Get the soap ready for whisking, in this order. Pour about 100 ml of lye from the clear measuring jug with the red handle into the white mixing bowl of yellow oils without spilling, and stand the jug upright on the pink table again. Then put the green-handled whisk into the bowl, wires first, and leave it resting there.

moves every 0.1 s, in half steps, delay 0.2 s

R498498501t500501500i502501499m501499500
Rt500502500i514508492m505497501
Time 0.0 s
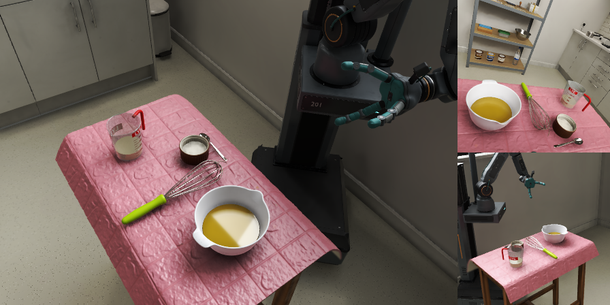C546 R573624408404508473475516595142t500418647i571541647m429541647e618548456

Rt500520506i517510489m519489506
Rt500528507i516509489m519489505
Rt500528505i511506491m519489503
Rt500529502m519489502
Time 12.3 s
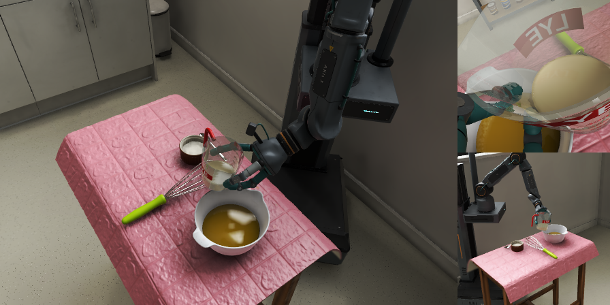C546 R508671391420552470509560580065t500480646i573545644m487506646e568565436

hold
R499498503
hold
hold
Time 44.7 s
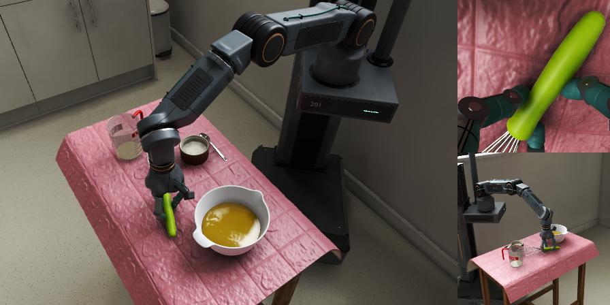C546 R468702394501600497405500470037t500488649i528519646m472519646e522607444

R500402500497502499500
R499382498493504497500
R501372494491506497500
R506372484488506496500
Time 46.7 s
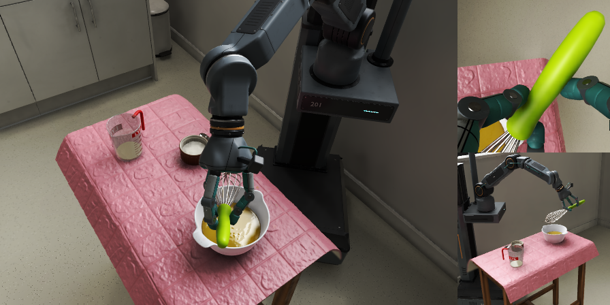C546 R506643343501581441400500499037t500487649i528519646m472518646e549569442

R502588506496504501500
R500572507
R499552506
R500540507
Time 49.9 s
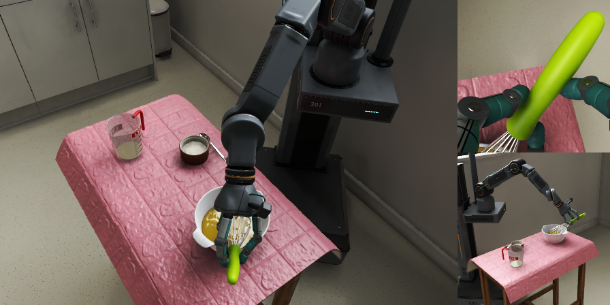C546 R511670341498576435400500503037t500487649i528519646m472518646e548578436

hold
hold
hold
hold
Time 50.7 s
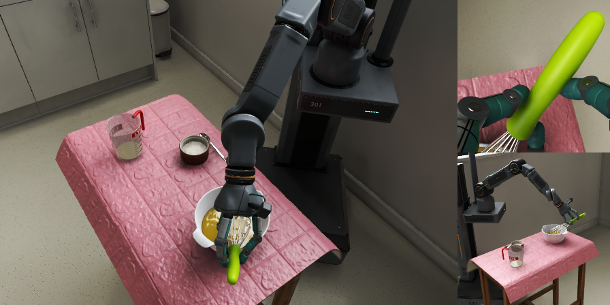C546 R511670341498576435400500503037t500487649i528519646m472518646e548578436

hold
hold
hold
hold
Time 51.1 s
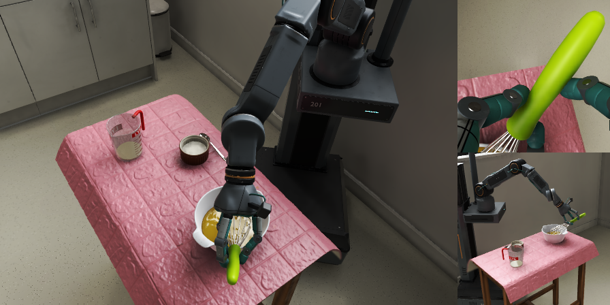C546 R511670341498576435400500503037t500487649i528519646m472518646e548578436

hold
hold
hold
hold
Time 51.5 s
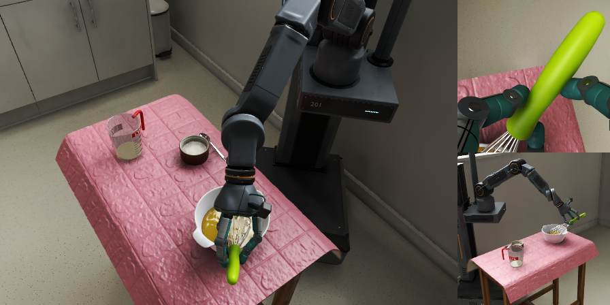C546 R511670341498576435400500503037t500487649i528519646m472518646e548578436

hold
hold
hold
hold
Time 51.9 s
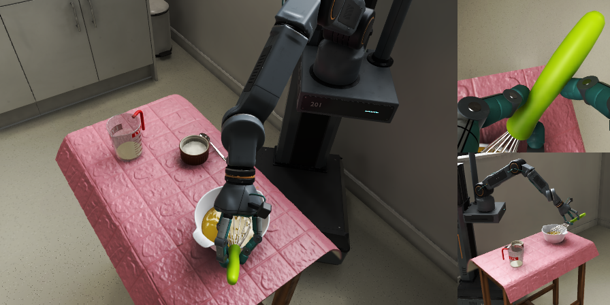C546 R511670341498576435400500503037t500487649i528519646m472518646e548578436

hold
hold
hold
hold
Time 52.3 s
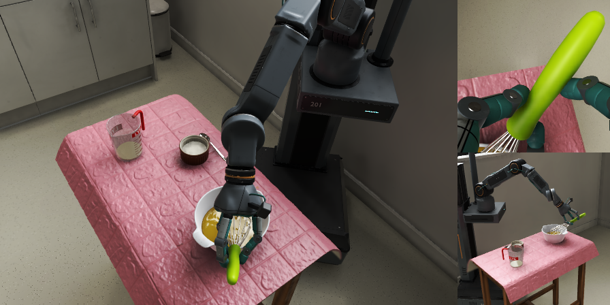C546 R511670341498576435400500503037t500487649i528519646m472518646e548578436

hold
hold
hold
hold
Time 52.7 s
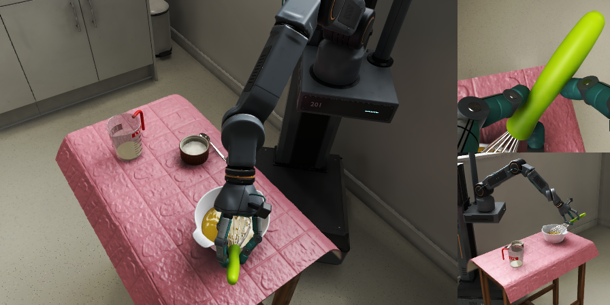C546 R511670341498576435400500503037t500487649i528519646m472518646e548578436

hold
hold
hold
hold
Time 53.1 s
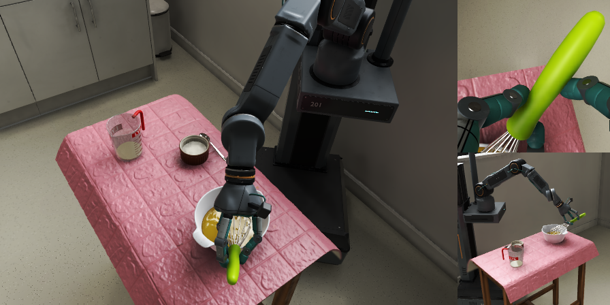C546 R511670341498576435400500503037t500487649i528519646m472518646e548578436

hold
R501500502494500499500
R501504502490500500500
hold
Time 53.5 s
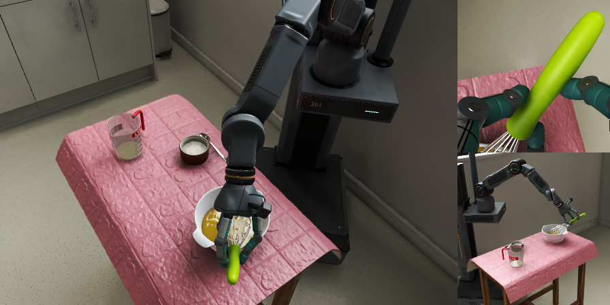C546 R511670341498576435400500503037t500487649i528519646m472518646e548578436

hold
hold
hold
hold
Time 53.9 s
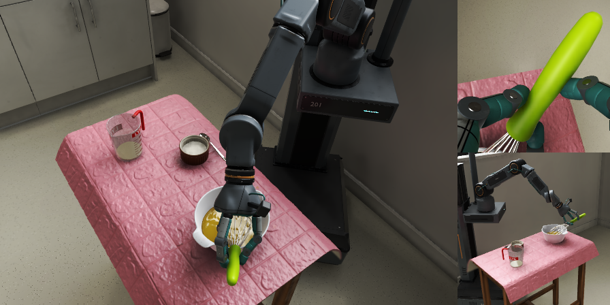C546 R511671341498573432400500503036t500488649i528519646m473518646e547578437

Rt500492498i511507500m489507500
Ri512507501m488507501
Rt500492498i514508501m487507501
Rt500491498i513507500m488507500
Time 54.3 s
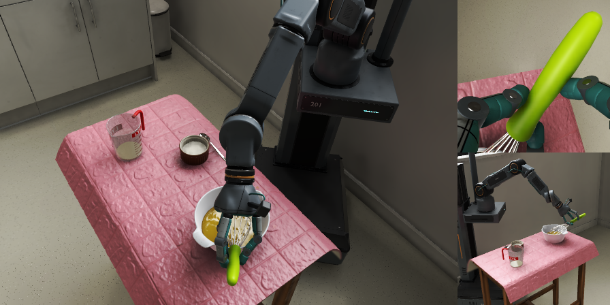C546 R511671341498573432400500503038t500486648i528519646m472518646e547578437

Rt500487500i505501499m494503499
Rt500484501i501498499m498500499
Rt500482501i498497500m501498500
Rt500483500
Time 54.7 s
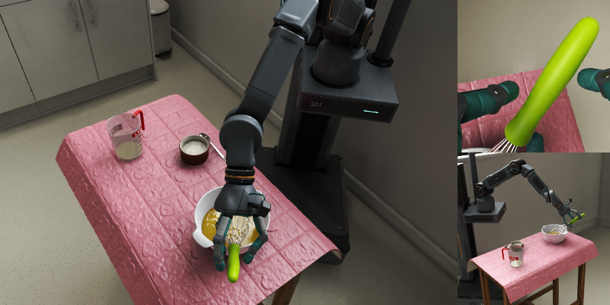C546 R511671341498573432400500503070t500474646i544528647m457527646e547578437

hold
hold
hold
hold
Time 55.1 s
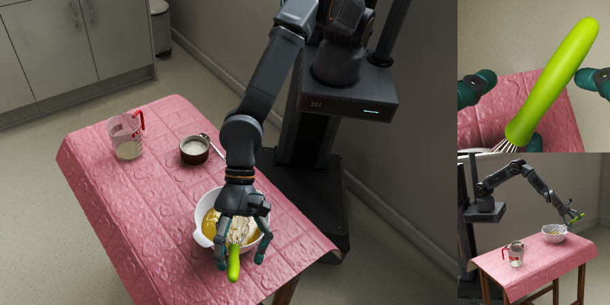C546 R511671341498573432400500503081t500453646i542525647m458525646e547578437

R500492507
R501484516
R502468528
R502452538
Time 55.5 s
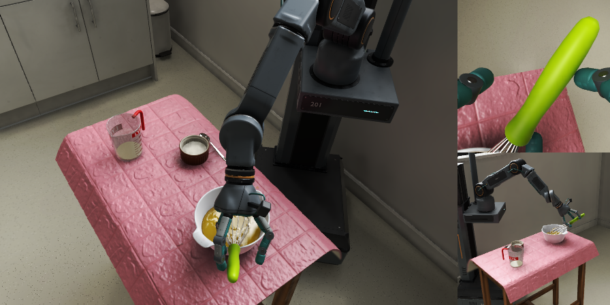C546 R511671341498573432400500503082t500451646i542525647m458525646e547578437

R502432545
R502416549
R504406548
R502408542
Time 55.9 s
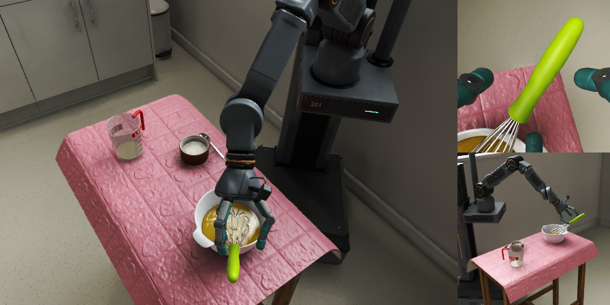C546 R511663347498573432400500504082t500451646i542525647m458525646e548571442

R501424530
R502448521
R501472512
hold
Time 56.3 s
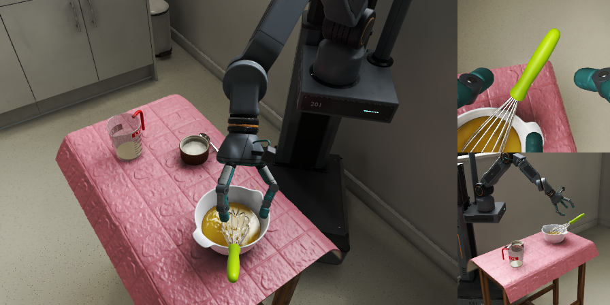C546 R511648354498573431400500503082t500451646i542525647m458525646e552559450

hold
R500498500
hold
hold
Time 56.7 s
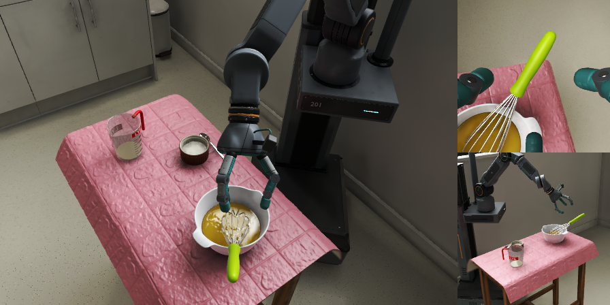C546 R511644356498573432400500503082t500451646i542525647m458525646e553557452

hold
hold
hold
hold
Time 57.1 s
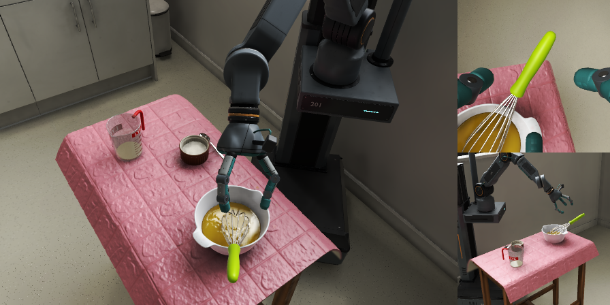C546 R511644355498573432400500503082t500451646i542525647m458525646e553558452

hold
hold
hold
hold
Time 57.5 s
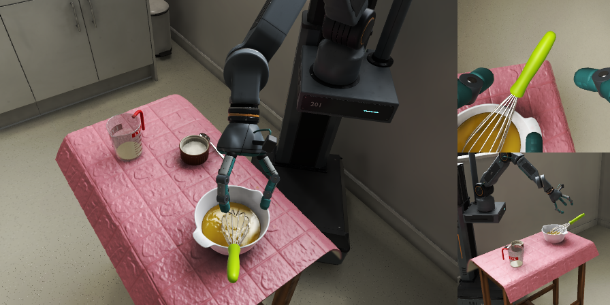C546 R511644355498573432400500503082t500451646i542525647m458525646e553558452

hold
hold
hold
hold
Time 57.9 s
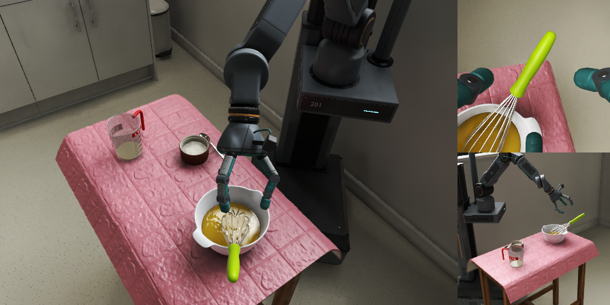C546 R511644355498573432400500503082t500451646i542525647m458525646e553558452

hold
hold
hold
hold
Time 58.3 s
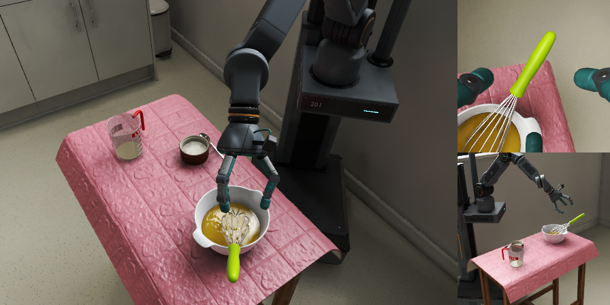C546 R511644355498573432400500503082t500451646i542525647m458525646e553558452

hold
hold
hold
hold
